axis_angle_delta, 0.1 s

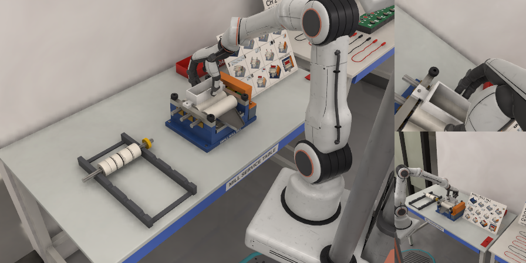R 565 -272 963, 0 0 -100, 96 -27 0, 67, tips 21 22 177, 33 110 178, 9 111 178, -14 57 92, -31 56 82. Base. Camera -41 831 1762, 39 -67 -63, -87 -50 0

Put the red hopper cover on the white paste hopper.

position: 0.0 -0.1 1.8; gripper: 6.6; thumb: 0.0 0.3 0.0; index: 0.0 -0.2 0.0; middle: 0.0 -0.2 0.0; ring: 0.0 0.0 0.1; little: 0.1 -0.1 0.2
